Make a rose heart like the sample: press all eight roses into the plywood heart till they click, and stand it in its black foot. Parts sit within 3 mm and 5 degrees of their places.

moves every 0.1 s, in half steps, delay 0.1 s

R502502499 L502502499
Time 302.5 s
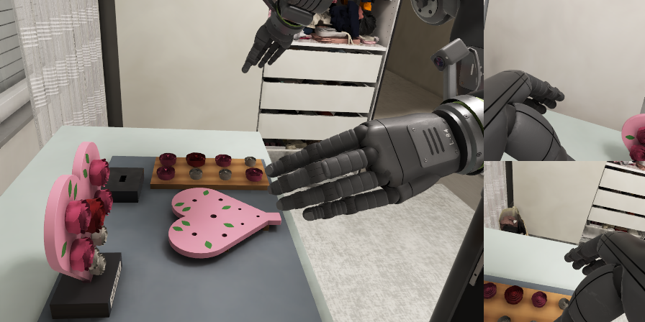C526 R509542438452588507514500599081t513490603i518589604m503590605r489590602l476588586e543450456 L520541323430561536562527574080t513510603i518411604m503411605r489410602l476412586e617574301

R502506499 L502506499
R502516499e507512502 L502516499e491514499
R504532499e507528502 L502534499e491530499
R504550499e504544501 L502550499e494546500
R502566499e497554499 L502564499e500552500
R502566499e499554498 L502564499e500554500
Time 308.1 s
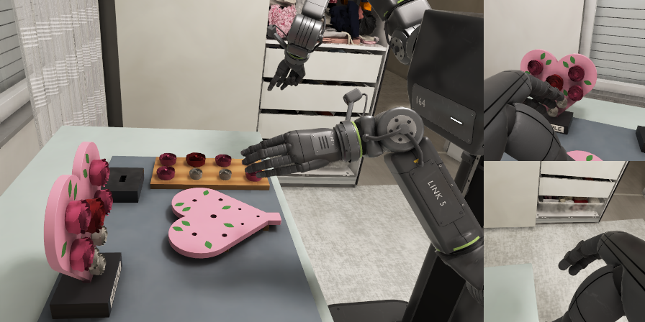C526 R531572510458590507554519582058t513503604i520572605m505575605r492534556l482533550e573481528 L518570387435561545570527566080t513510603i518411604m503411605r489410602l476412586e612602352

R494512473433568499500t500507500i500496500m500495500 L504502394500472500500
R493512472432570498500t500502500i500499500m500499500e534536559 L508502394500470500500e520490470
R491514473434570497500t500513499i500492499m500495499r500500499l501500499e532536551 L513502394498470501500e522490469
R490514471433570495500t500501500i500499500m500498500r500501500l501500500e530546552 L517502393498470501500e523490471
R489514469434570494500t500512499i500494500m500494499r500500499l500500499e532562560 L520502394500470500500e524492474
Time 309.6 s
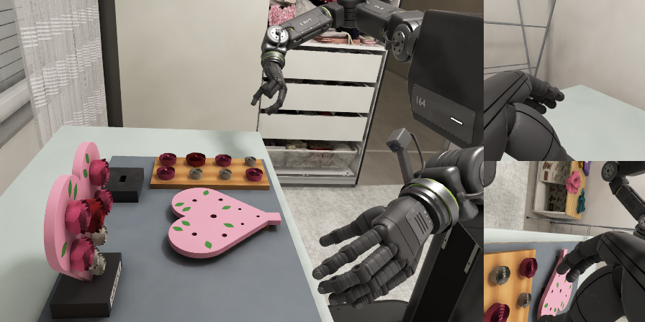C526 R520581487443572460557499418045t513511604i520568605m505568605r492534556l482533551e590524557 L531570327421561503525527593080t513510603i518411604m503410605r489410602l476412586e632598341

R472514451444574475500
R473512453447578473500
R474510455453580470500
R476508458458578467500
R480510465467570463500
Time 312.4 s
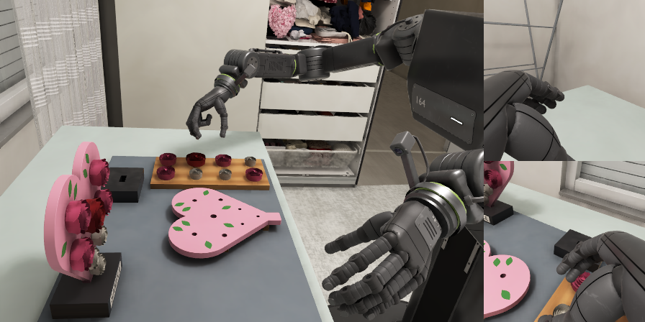C526 R490588453516583447404500472045t513511604i520568605m505568605r492534556l482533551e560561534 L532570326421561502523527593080t513510603i518411604m503410605r489410602l476412586e632598341

R495524499505500501500t500502500i500498500m500498500
R485548497512500505500t500509499i500496500m500497500r500500499l500500499
R476574495517500506500t500502500i500498500m500498500
R471586494520500507500t500509499i500496500m500496500
R474582494520500507500t500497500i500501500m500500501
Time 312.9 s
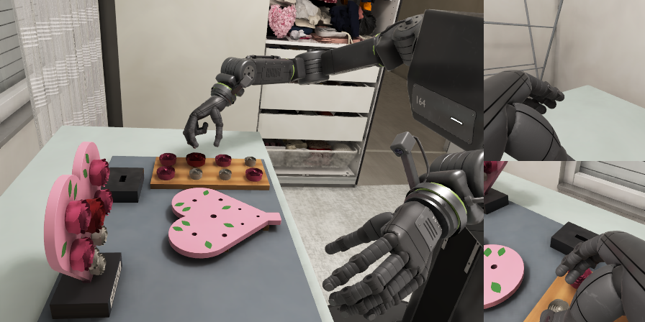C526 R486597452514587453404500472037t513516604i520565605m505565605r492534555l482533550e558564530 L532570326421561502523527593080t513510603i518411604m503410605r489410602l476412586e632598341

R476568495517500506500e481510472
R487544498514500504500t500495501m500502500
R493524500
hold
hold
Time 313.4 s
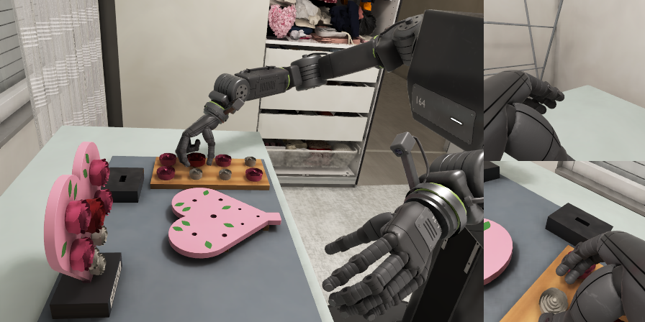C526 R483607452512591461404500472041t513513605i520566605m505566605r492534555l482533550e556566527 L532570326421561502523527593080t513510603i518411604m503410605r489410602l476412586e632598341

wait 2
R502502499
R499506498
R497510499499500503500
R497514499
R500516500
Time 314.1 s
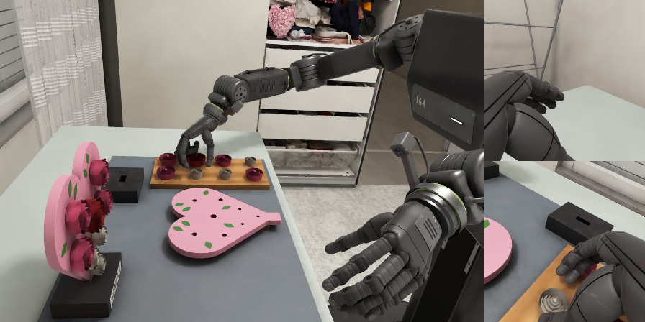C526 R483608452511591461404499472041t513513605i520566605m505566605r492534555l482533550e556567526 L532570326421561502523527593080t513510603i518411604m503410605r489410602l476412586e632598341

R500516500
R501516502
R501516502
R503516501
R502516499
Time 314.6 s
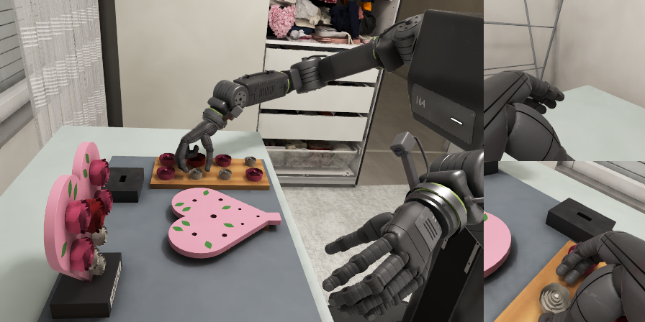C526 R482611452511591461404499472041t513513605i520566605m505566605r492534555l482533550e557568525 L532570326421561502523527593080t513510603i518411604m503410605r489410602l476412586e632598341

R502516499
R502516499
R500516500
R500516500
R503520501
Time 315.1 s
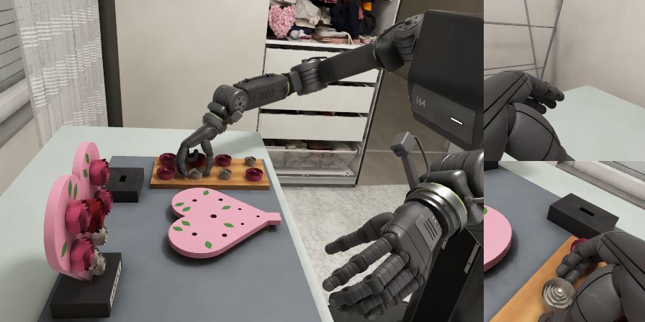C526 R482613452510591461404499472040t513513605i520566605m506565604r492534555l482533550e557569525 L532570326421561502523527593080t513510603i518411604m503410605r489410602l476412586e632598341

R503500501
Rm499501502
hold
hold
hold
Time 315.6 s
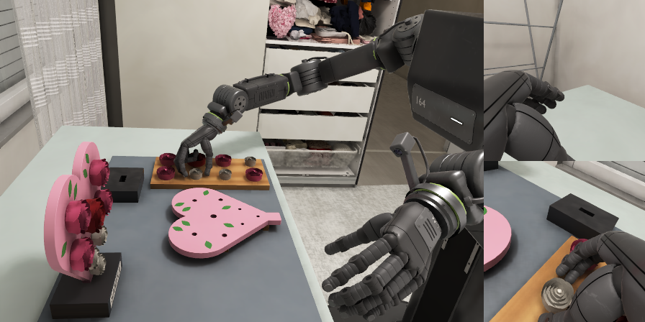C526 R482613452510591461404499472040t513513605i520566605m505565605r492534555l482533550e557569525 L532570326421561502523527593080t513510603i518411604m503410605r489410602l476412586e632598341

hold
Rt500506500i500495500m500494500
Rt500512500i500489500m500489500
Rt500513500i500488500m500488500
Rt500504499i500499500m500498499
Rt501512497i499497499m500495498r500500499l500500499
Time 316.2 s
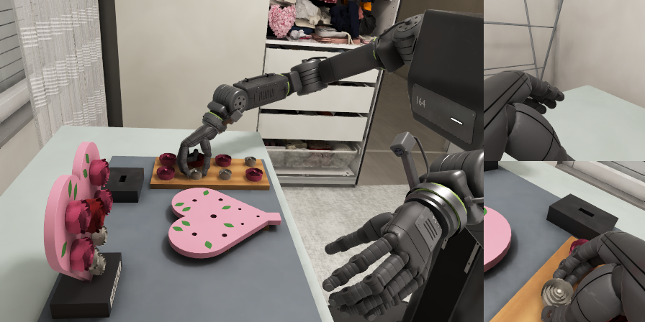C526 R482613452510591461404499472026t513520605i520558606m506558606r492534555l482533550e557569525 L532570326421561502523527593080t513510603i518411604m503410605r489410602l476412586e632598341

Rt502523492i499491497m499490496r500500497l501500498
Rt502524491i499488496m499488495
Rt502519493i499490497m499489496l501501498
R503488501499500498500t502521493i498489497m500488496r500500498l501500498
R503462501496500498500t501517495i499491498m500491497r500500498
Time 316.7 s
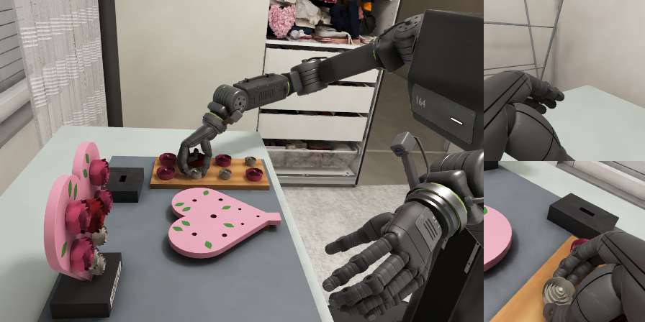C526 R482613452511591461404499472023t513522604i520558605m505558605r492534552l483533547e557569525 L532570326421561502523527593080t513510603i518411604m503410605r489410602l476412586e632598341

R512436489491500496500r500500498l500500498
R531422466484500496500t501518494r500500498l500500498
R553432440480500493500r500500498
R573456419480500493500t502520494r500500498l500500498
R587480402483500494500t502522492i498489497m500489496r500501498l500501499
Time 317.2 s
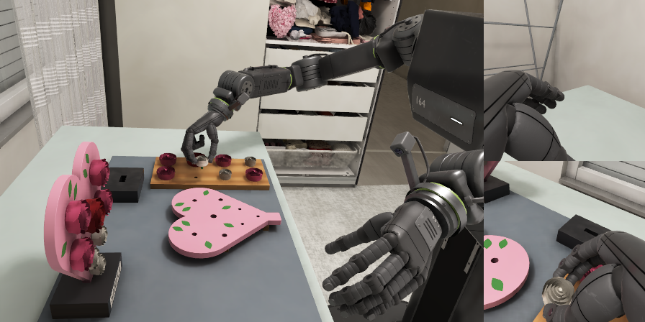C526 R489600443514587452404500472023t513522604i520558605m505558605r492533549l482533544e557567527 L532570326421561502523527593080t513510603i518411604m503410605r489410602l476412586e632598341

R593494396t502525490i498488496m499488495l500501499
R595500392499500498500t503526490i498487496m499487495
R596498390508500502500r499501499l500501499e481530442
R596502390516500504500e473528425
R592504392522500506500
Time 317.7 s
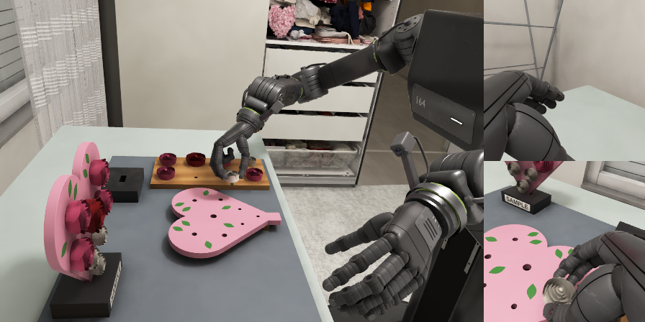C526 R508599422514587452404501472023t513523604i520558605m504558605r491535547l482535543e556574518 L532570326421561502523527593080t513510603i518411604m503410605r489410602l476412586e632598341

R577518410522498506500
R555536439519498505500
R531542466514498504500
R515532487508500502500t501522492i499489497m500489496r500501500
Rt501517495i499491498m501491497
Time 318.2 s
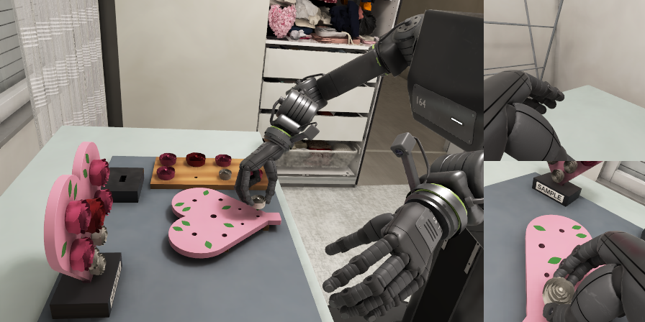C526 R519605409512592463404501472023t513523604i520558605m504558605r491535547l482535543e553579505 L532570326421561502523527593080t513510603i518411604m503410605r489410602l476412586e632598341

hold
hold
hold
hold
R501504502
R501508502
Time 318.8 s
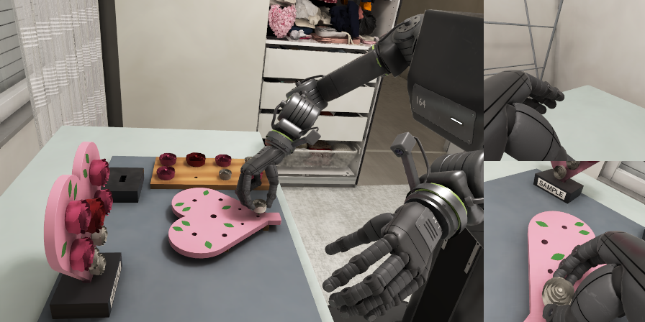C526 R519606409512592464404501472024t513522604i520558605m506558605r491536547l482535543e554580505 L532570326421561502523527593080t513510603i518411604m503410605r489410602l476412586e632598341

R501512502
R501514502
R501514502
R501514502
R501516502
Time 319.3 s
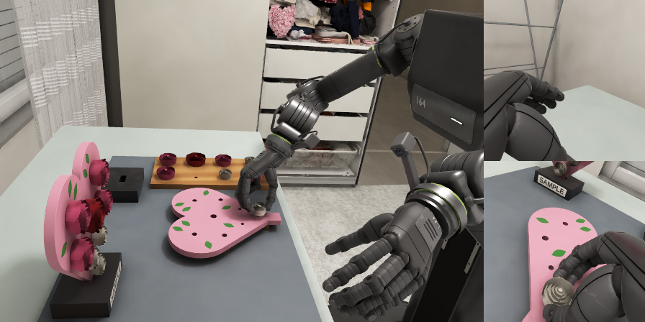C526 R519608409512593464404501472024t513522604i520558605m506558605r491536547l482535543e554580505 L532570326421561502523527593080t513510603i518411604m503410605r489410602l476412586e632598341

R501516502
R501516502
R501516502
R501520502t502520493m499491497
R501524502t502523492i498489497m499490497
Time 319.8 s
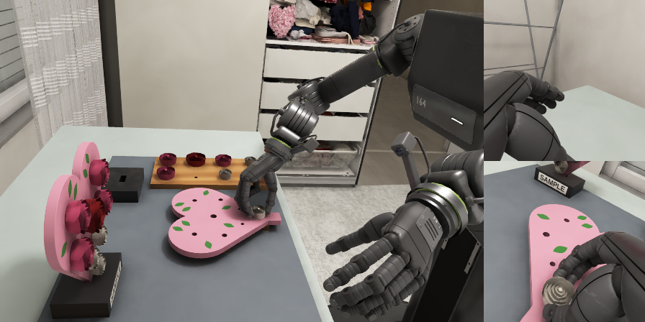C526 R519610409511592463404500472023t513522604i520558605m506558604r491536547l482535543e555581505 L532570326421561502523527593080t513510603i518411604m503410605r489410602l476412586e632598341

R503528501t502525490i498488496m499489496
R500502500500500500500t502527489m499488496
hold
Rt502527490
R501502502
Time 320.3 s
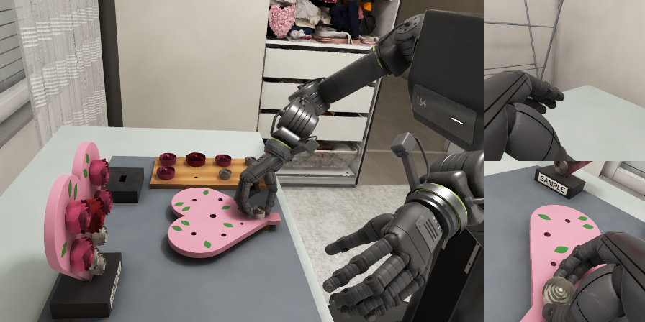C526 R518610409511592463404500471023t513522604i519557604m505557604r491536547l482535543e555581505 L532571326421561502523527593080t513510603i518411604m503410605r489410602l476412586e632598341

hold
hold
R504502502502502499500t502523492i499490498m499490497
Rt501510498i500496499m500495499
R503500501t500499500i500501500m501500500
R503496501t500499500m500501500
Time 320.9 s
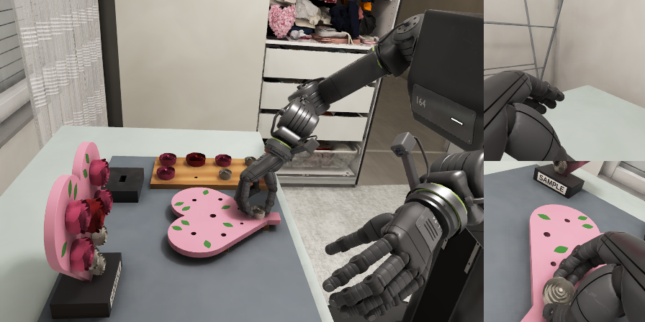C526 R519610409511593464404500472025t513521604i520558605m505558604r491536547l482535543e555581505 L532570326421561502523527593080t513510603i518411604m503410605r489410602l476412586e632598341

R503478501499500498500t500499500i500502500m500502500
R496458505t500498500i500502500m500502500
R475454528492500498500t500495500i500504500m500504500
R451462556485500495500t500489500i500509501m500509501r500499504l501498502
R429478582480500493500t500491500m500507501r500499503l500498505
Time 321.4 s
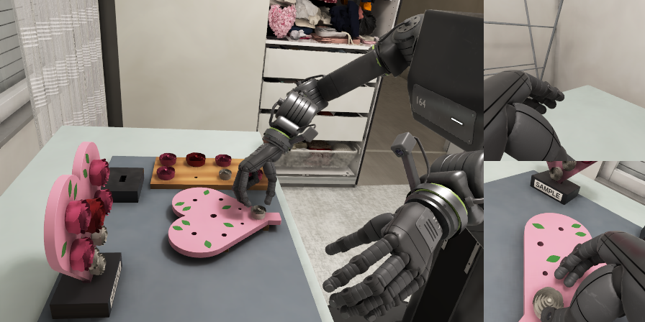C526 R515603412512591461404501472035t513516604i520563605m505563605r491536548l482535543e554579508 L532570325421561502523527593080t513510603i518411604m503410605r489410602l476412586e632598341

R417492596478500494500t500494500i500505500r500499506l500499503e514462580
R411500602479500496500r500499504l500500502e513460575
R409504603482502497500m500501500r500499504l500500501e512460565
R409504603485502497500
R409506603r500500502l500500501
